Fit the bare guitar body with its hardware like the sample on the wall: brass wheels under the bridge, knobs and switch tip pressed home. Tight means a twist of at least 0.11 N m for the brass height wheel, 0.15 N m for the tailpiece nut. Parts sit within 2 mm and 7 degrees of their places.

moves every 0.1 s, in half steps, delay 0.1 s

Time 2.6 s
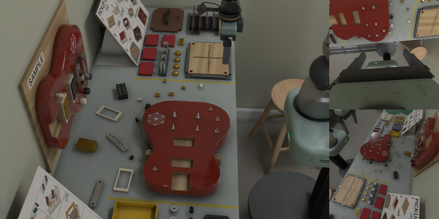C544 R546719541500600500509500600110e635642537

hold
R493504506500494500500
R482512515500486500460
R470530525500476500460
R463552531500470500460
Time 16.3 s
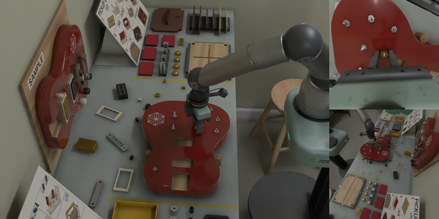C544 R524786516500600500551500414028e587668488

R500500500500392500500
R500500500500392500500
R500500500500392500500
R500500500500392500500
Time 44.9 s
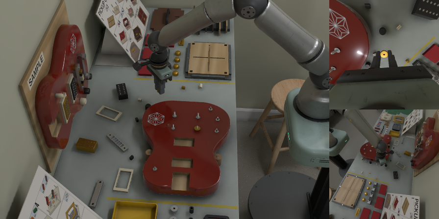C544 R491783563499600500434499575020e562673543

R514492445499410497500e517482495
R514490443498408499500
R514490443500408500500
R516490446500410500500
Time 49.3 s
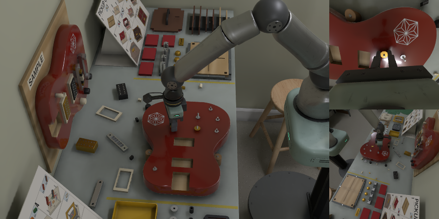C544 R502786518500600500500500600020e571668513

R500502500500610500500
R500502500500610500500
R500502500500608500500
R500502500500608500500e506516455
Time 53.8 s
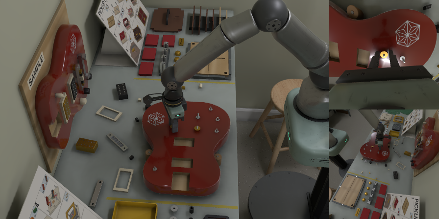C544 R502786518500600500452500588028e570667518

R500500500500392500500
R500500500500392500500e498498529
R502500501500392500500
R500500500500392500500
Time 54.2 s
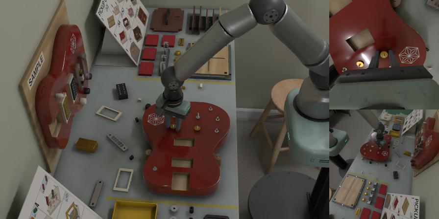C544 R503786518500600500403500523028e569666526

R499500502500392500500
R500500500500392500500
R500500500500392500500
R500500500500392500500
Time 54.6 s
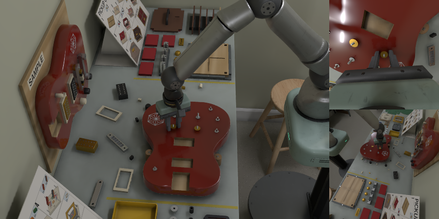C544 R502786518500600500418500443028e568667534

R500502500500392500500
R500502500500400500500e496504528
R500500500500438500500
R501500498
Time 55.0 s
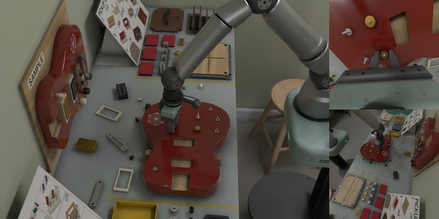C544 R502786518499600500472500404028e567668540

hold
hold
R500500500501500498473
hold
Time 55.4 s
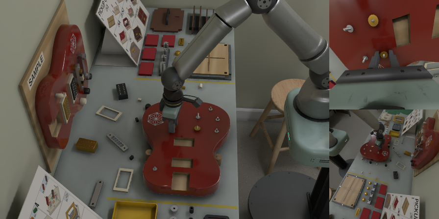C544 R502786518500600501473501404020e567668540

hold
hold
R500500500500508500500
R500500500499546502500
R500500500500588500500
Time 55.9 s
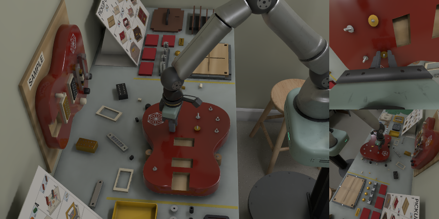C544 R502786518500600500466500406020e567668539

R500500500500606500500
R500500500500608500500
R500500500500608500500
R500500500502608501500
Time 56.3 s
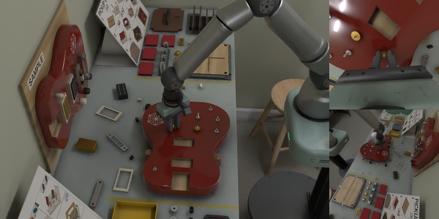C544 R502786518500600500409500459020e568667532

R500500500502608501500e505500457
R500500500500608500500
R500500500500608500500
R500500500502608501500
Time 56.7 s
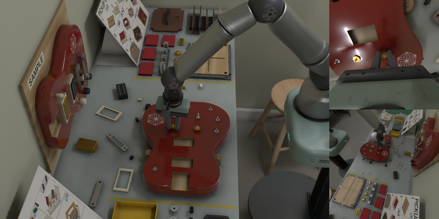C544 R502786518500600500408500540020e569667524

R500500500502608501500
R500500500500608500500e504506459
R500500500500608500500
R500500500502608501500
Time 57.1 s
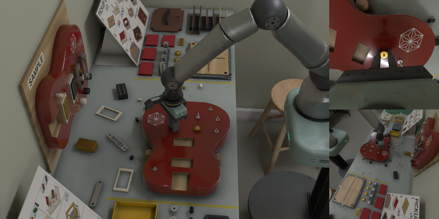C544 R502786518500600500469500595020e570668515

R500500500500608500500
R500500500500608500500
R500500500502608501500
R500500500500608500500
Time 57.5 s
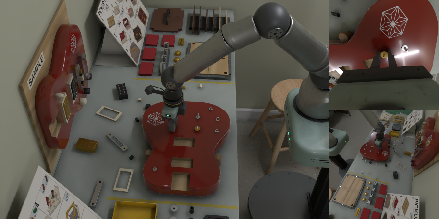C544 R502786518500600500550500587020e571670507

R500500500500608500500e504516455
R500500500500608500500
R500498500500608500500
R500498500500608500500
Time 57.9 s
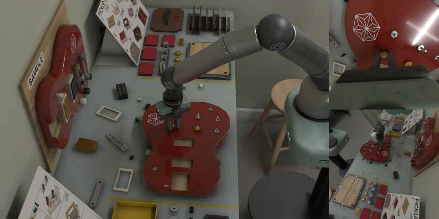C544 R502786518500600500598500521020e572673498

R500498500500608500500
R500498500500608500500
R498498499500610500500e503528456
R498498499500610500500
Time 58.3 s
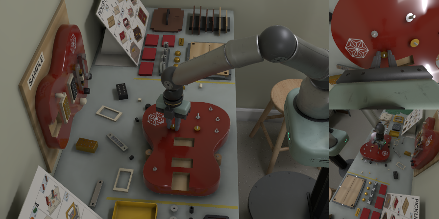C544 R502786518500600500581500442020e573679489

R498498499502608501500
R498498499500608500500
R498498499500608500500
R498498499502600501500
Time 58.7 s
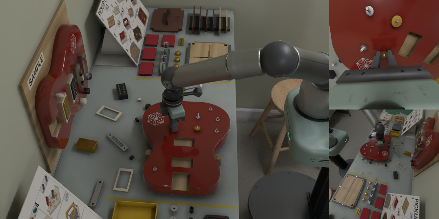C544 R503786518500600500511500401020e573685482

R498498499500562500500e501522479
hold
hold
R498498499500500500500
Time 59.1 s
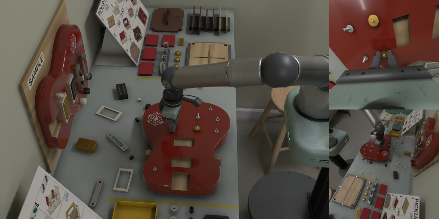C544 R503786518500600500473500404020e574688479

hold
hold
R498498499500498500510
R498498499500498500508
hold
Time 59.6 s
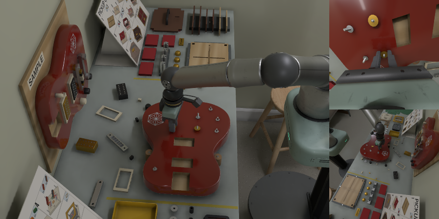C544 R502786518500600500473500404029e574688479

hold
R502500501500492500500
R502500501500454500500
R502502501500412500500
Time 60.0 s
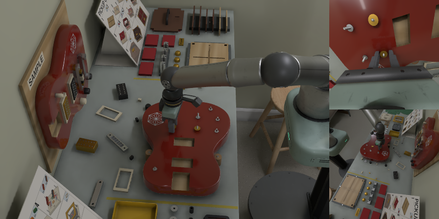C544 R502786518500600500480500402028e574686480

R499502502500394500500
R500500500500392500500
R500498500500392500500e499474532
R500498500500392500500
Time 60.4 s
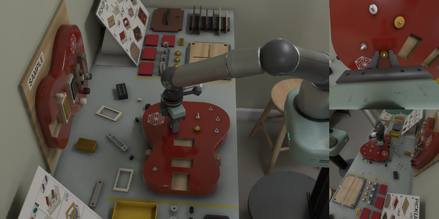C544 R502786518500600500556500417028e573680488

R500500500500390500500
R499500502500392500500
R500500500500392500500
R500500500500392500500
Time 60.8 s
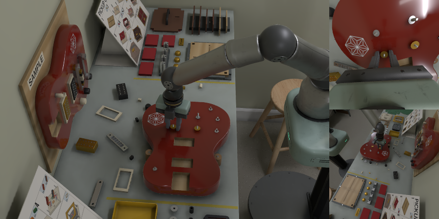C544 R502786518500600500599500487028e573674497

R500500500499392497500e496484535
R500500500499392497500
R500500500500392500500
R502500501500392500500
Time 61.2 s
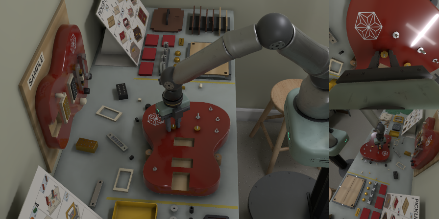C544 R502786518500600500576500565028e571670505

R500500500500392500500
R500500500500392500500
R500500500500392500500e496492533
R500500500498392499500
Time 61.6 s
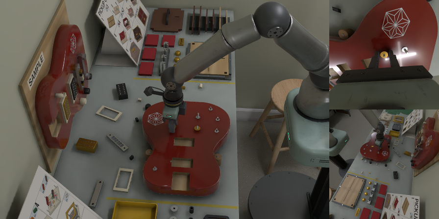C544 R502786518500600500502500600028e571668513

R500500500499392497500
R500500500500392500500
R500500500500392500500
R502500501500392500500
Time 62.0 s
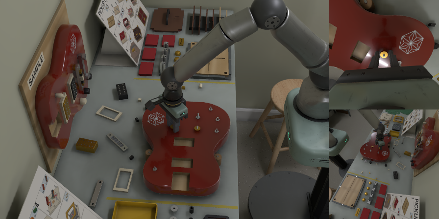C544 R502786518500600500427500569028e569667522

R500500500500392500500e495498530
R500500500500392500500
R500500500498392499500
R500500500498392499500
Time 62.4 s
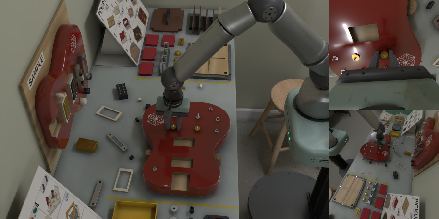C544 R502786518500600500400500492028e568667530

R500500500500392500500
R500502500500392500500
R500502500500394500500e495506530
R500500500500400500500
